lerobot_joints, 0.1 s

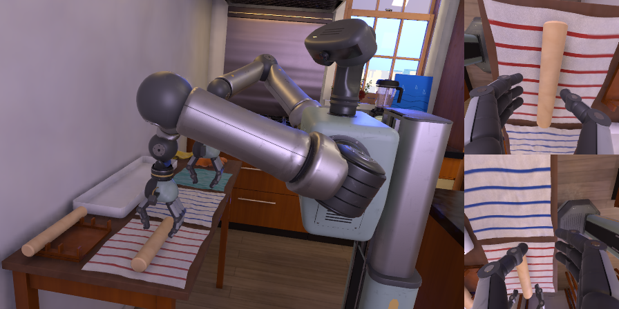R joints 136 44 -128 127 -68 24 -13, 425 -227 151, -1 0 -100, -100 0 1, 45, tips 0 -32 145, 23 30 147, 0 30 147, -23 30 147. L joints 111 10 -111 99 -70 17 -2, 496 6 83, 1 -1 -100, 100 -1 1, 61, tips 0 40 145, 23 -39 147, 0 -39 147, -23 -39 146. Torso joints 683. Base. Camera 210 829 545, 12 -96 -27, -99 -14 8
{"right_j1.pos": 136.4, "right_j2.pos": 44.0, "right_j3.pos": -127.6, "right_j4.pos": 127.5, "right_j5.pos": -68.5, "right_j6.pos": 24.2, "right_j7.pos": -13.1, "right_grip.pos": 36, "right_thumb_x.pos": 0.0, "right_thumb_y.pos": -32.2, "right_thumb_z.pos": 145.2, "right_index_x.pos": 23.0, "right_index_y.pos": 30.4, "right_index_z.pos": 146.6, "right_middle_x.pos": 0.0, "right_middle_y.pos": 30.4, "right_middle_z.pos": 146.6, "right_ring_x.pos": -23.0, "right_ring_y.pos": 30.4, "right_ring_z.pos": 146.6, "left_j1.pos": 111.2, "left_j2.pos": 10.4, "left_j3.pos": -110.9, "left_j4.pos": 98.9, "left_j5.pos": -69.6, "left_j6.pos": 17.5, "left_j7.pos": -2.4, "left_grip.pos": 49, "left_thumb_x.pos": 0.0, "left_thumb_y.pos": 40.5, "left_thumb_z.pos": 144.7, "left_index_x.pos": 23.0, "left_index_y.pos": -38.8, "left_index_z.pos": 146.5, "left_middle_x.pos": 0.0, "left_middle_y.pos": -38.7, "left_middle_z.pos": 146.5, "left_ring_x.pos": -23.0, "left_ring_y.pos": -38.7, "left_ring_z.pos": 146.5, "t1.pos": 682.7, "forward.pos": 0.0, "left.pos": 0.0, "turn_left.pos": 0.0}

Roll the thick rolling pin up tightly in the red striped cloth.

{"right_j1.pos": 136.3, "right_j2.pos": 43.9, "right_j3.pos": -127.5, "right_j4.pos": 127.5, "right_j5.pos": -68.4, "right_j6.pos": 24.1, "right_j7.pos": -12.9, "right_grip.pos": 35, "right_thumb_x.pos": 0.0, "right_thumb_y.pos": -31.1, "right_thumb_z.pos": 145.2, "right_index_x.pos": 23.0, "right_index_y.pos": 30.2, "right_index_z.pos": 147.1, "right_middle_x.pos": 0.0, "right_middle_y.pos": 30.2, "right_middle_z.pos": 147.1, "right_ring_x.pos": -23.0, "right_ring_y.pos": 30.2, "right_ring_z.pos": 147.1, "left_j1.pos": 111.3, "left_j2.pos": 10.5, "left_j3.pos": -110.8, "left_j4.pos": 99.2, "left_j5.pos": -69.7, "left_j6.pos": 17.5, "left_j7.pos": -2.3, "left_grip.pos": 49, "left_thumb_x.pos": 0.0, "left_thumb_y.pos": 39.6, "left_thumb_z.pos": 144.7, "left_index_x.pos": 23.0, "left_index_y.pos": -38.7, "left_index_z.pos": 146.6, "left_middle_x.pos": 0.0, "left_middle_y.pos": -38.7, "left_middle_z.pos": 146.6, "left_ring_x.pos": -23.0, "left_ring_y.pos": -38.6, "left_ring_z.pos": 146.5, "t1.pos": 682.8, "forward.pos": 0.0, "left.pos": -0.3, "turn_left.pos": 0.0}
